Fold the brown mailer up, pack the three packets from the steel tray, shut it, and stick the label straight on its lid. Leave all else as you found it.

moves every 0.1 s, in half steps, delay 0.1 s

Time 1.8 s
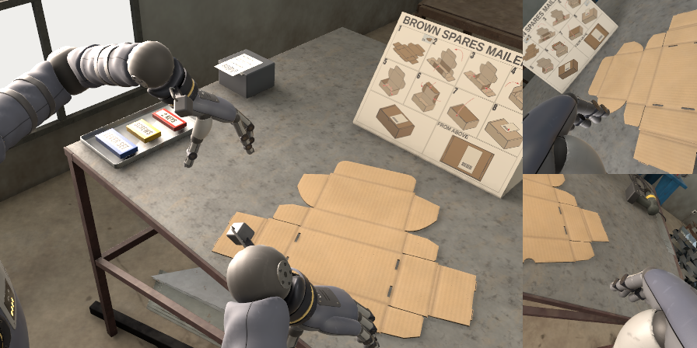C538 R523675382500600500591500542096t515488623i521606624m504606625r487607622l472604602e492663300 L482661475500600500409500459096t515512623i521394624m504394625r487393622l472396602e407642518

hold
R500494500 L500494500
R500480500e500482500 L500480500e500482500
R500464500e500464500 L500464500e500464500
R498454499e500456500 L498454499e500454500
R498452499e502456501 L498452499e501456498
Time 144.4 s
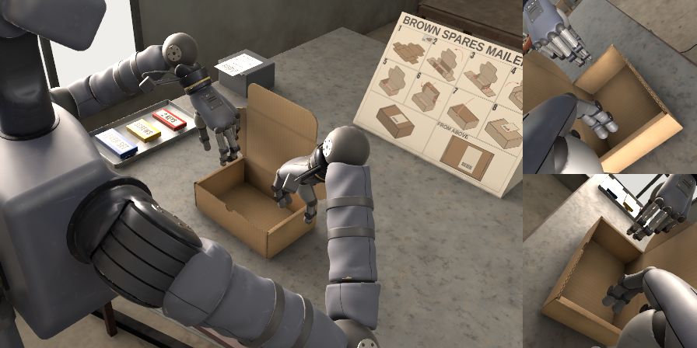C538 R519684466506600505436500577048t515515624i524578625m506578625r490540566l478540559e533681383 L477685512505600505431500573048t515485625i524421626m507422625r490460566l479461560e391673533

R500500500
L500500500
Lt500501500i500499500
Lt500507501i499492501m500496501r500500503l500501501
Lt500516501i498482501m499487501r500499525l501503513
Lt500523499i497480500m498478501r497473551l499491537
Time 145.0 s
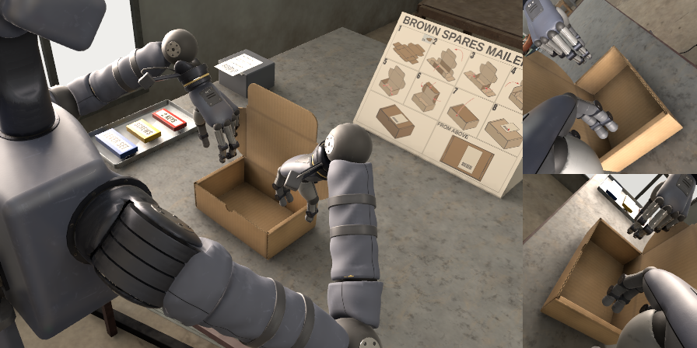C538 R519684466506600504436500577048t515515624i524578625m506578625r490540566l478540559e533681383 L478685513505600505431500573056t515489625i524417627m507419626r490460568l479462561e392673533

Lt500520497i498482497m498477499r497441550l494458547
Lr497441529l491437530
Lr501459505l494448507
Lr501483498l499476494
Li500499500r501492499l501490495
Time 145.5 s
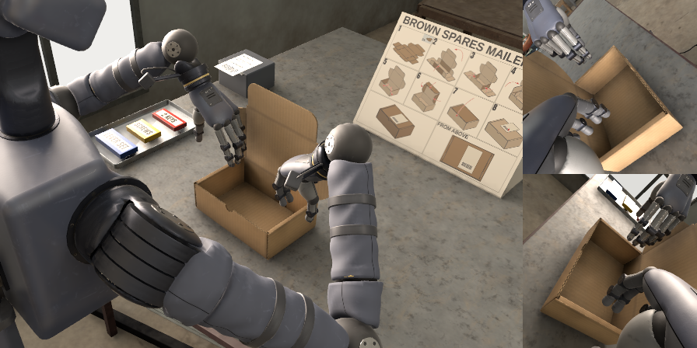C538 R519684466506600504436500577048t515515624i524578625m506578625r490540566l478540559e533681383 L478685513505600505431500573096t515511623i521395624m505394625r487398622l472403606e392673533

Ll500493496
Rt510506501i501508500m500503501 Ll500496498
Rt536523496i501524498m500520503r500499511l501499503 Ll500498499
Rt552545482i502544489m499545498r497516541l498504525
Rt543562464i502550478m498562483r494564552l489534544
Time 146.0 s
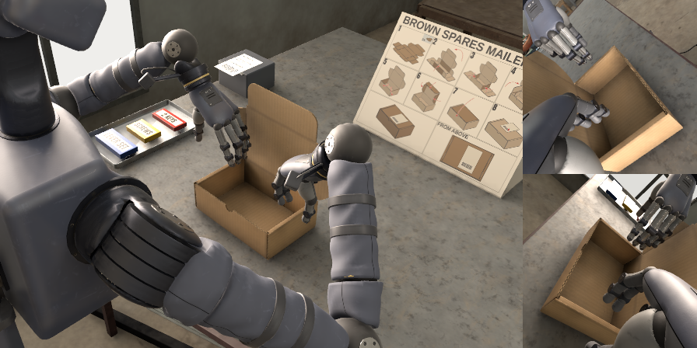C538 R519684466506600504436500577050t538527624i525594625m507590628r490538573l479539561e533681383 L478685513505600505431500573096t515512623i521394624m504394625r488393622l472396602e392673533

Rt508567455i501535479m498547481r493598524l485572530
Rt488549464i500518486m499529480r494587491l485578501
R500500500t490522483i500509492m499508493r499537485l489543489
Rt493505498i501502498m500497502r500508494l498510493
Rt496494509i502491508m500457521r502482511l499497502
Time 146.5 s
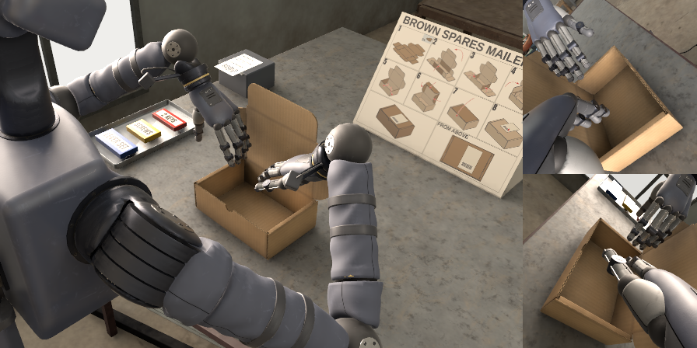C538 R519684466506600504436500577029t561601575i526641600m504649607r482637605l463616592e533681383 L478685513505600505431500573096t515512623i521394624m504394625r488393622l472395602e392673533

Rt489487515i502481515m501408504r504432511l503471512
Rt481481516i502477516m501401459r507403476l512432497
Rt478485510m500437441r506424443l515427466
Rt483491503i501491505r503469444l506454452
Rt492495501i500493504m500499486l504488467
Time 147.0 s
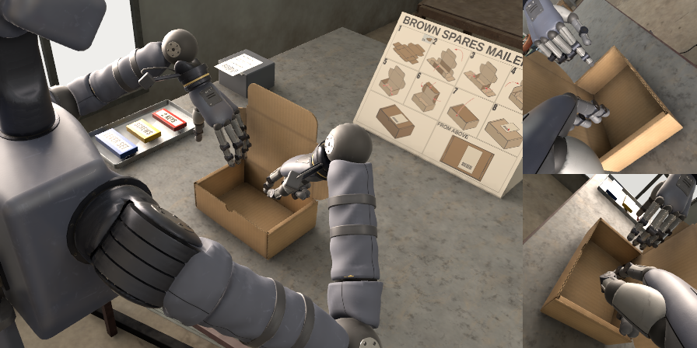C538 R519685466506600504436500577000t537583594i529616618m505539575r490536575l473539579e533681383 L478685513505600505431500573096t515512623i521394624m504394625r488393622l472395602e392673533

Rt498497500m500500493r500501492l504501489
Rt500497501m500501495l502501495
hold
R515498489505504504500i500499500l501500498 L496498502500492500500t500486502i500507501m500508500r500508500l500505503
R546496463514510512500l500501500 L487496502499478502500t500482502i500512501m500512500r500512500l500509505
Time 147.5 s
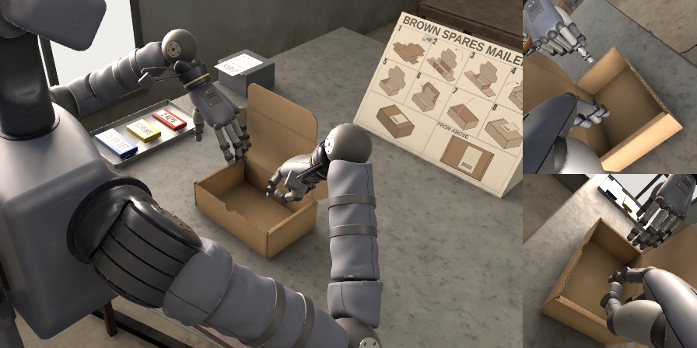C538 R519684466505600505436500577000t533578594i529610622m505540564r490537559l478537554e533681381 L477685513505600505431500572096t515511623i521394624m505394625r488393622l472395602e391673533

R569494441520514517500e484512415 L482494500497466500500t500484501i500513501m499512500r500511500l500509504
R576492436521514518500 L480494499497462500500t500495500i500512500m499512500r500511500l500510504
R576494439521514518500 L480494501497462500500t500496500i500505500m500505500r500510500l500508503
R575494444521516518500 L480494504496462502500i500504500m500505500r500504500
R574494442523516520500 L480494504496464502500t500495500i499500500m501500500r500503500
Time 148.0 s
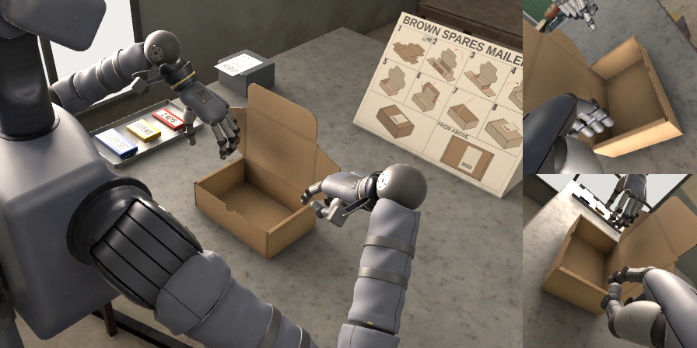C538 R537683451491597524449475582000t533578595i529610622m505540564r490537559l478538555e528683360 L472683513503600504411501546068t515494625i521412625m504411625r488412622l472410609e381673533

R572494441523516520500 L480494501497464503500t501491500i500503500m500501500
R558494455517512514500 L480494501497462503500t500499500i500501500
R530498478508506507500 L479496503497462500500t500494500i500505500m500504500
L478496507497462500500t500505500i500501500m500503500
L474496515497464500500m500502500
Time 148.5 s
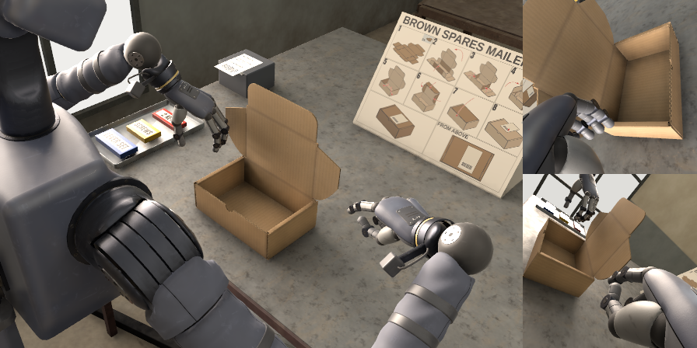C538 R551681441482590539462457582000t533578595i529610622m505540564r490537559l478538555e524684353 L467682514501600501401501512058t515487625i521415626m504413625r488413622l472411609e374671532

L472498520499464502500
L468502525499462502500
L465504531499462502500
L464502535500462500500
L463502537500464500500
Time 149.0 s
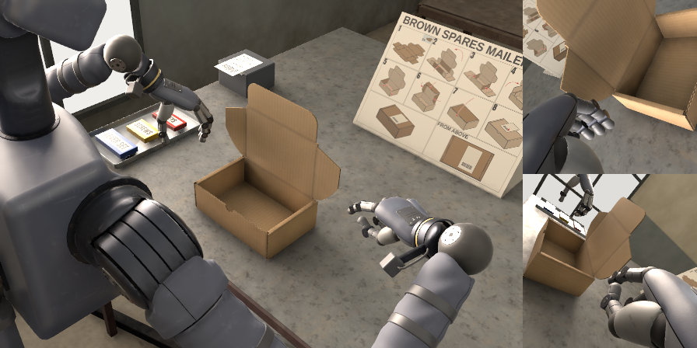C538 R551681441483590539462457582000t533578595i529610622m505540564r490537559l478538555e524684353 L458682521500600500403500477063t515492625i521415625m504414625r488413622l472411609e363668531

L462504538500464500500
L455504540502466501500e452480488
L444506547502470501500e433466482
L444506547500476500500
L453506536500486500500
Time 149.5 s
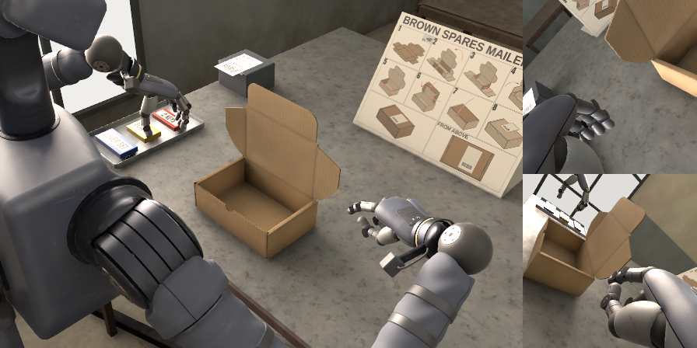C538 R551681441483590539462457582000t533578595i529610622m505540564r490537559l478538555e524684353 L446683532500600500415500447063t515492625i521415625m504414625r488413622l472411609e347660527

L464504527500492500500
L468504525500492500500e455434488
L468504525500492500500e456430486
L465502525500494500500e466470478
L457504531502492501500e472536465
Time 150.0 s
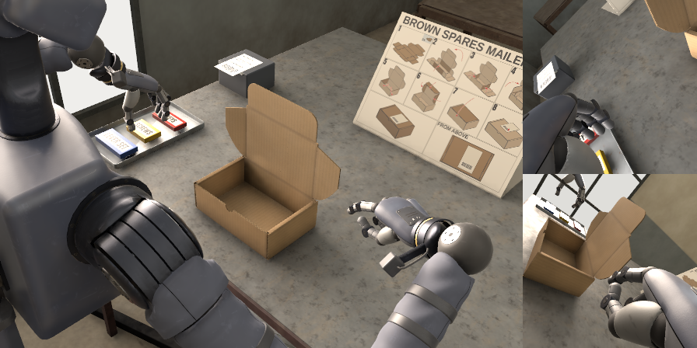C538 R551681441483590539462457582000t533578595i529610622m505540564r490537559l478538555e524684353 L436684540501600500420500440063t515492625i521415625m504414625r488413622l472411609e335646522

L448506539502488501500
L439506546500488500500
L429508552499486502500
L424508554500484503500
L453506533
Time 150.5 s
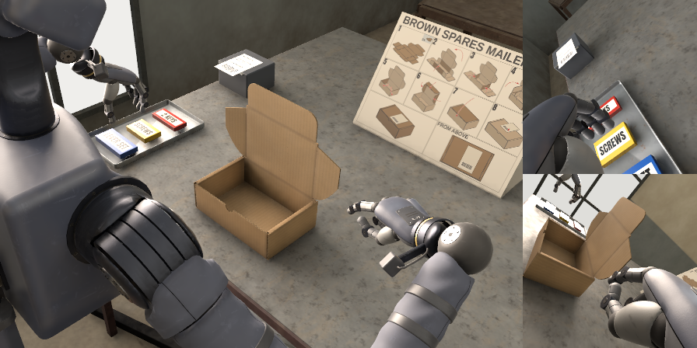C538 R551681441483590539462457582000t533578595i529610622m505540564r490537559l478538555e524684353 L420686552501600500427500432063t515492625i521415625m504414625r488413622l472411609e329664509

L485502511
L502500501500500500500
hold
L500508497
L495538493
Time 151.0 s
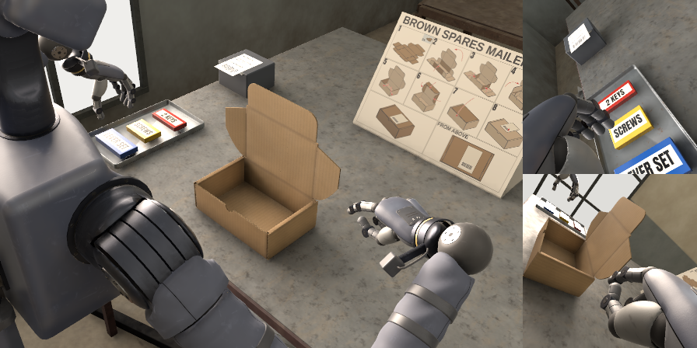C538 R551681441483591539462457582000t533578595i529610622m505540564r490537559l478538555e524684353 L416686555500600500429500430063t515492625i521415625m504414625r488413622l472411609e329666507

L492568488500502500500
L492574488
L494566492
L498556496e494512479
L498544499e498506487
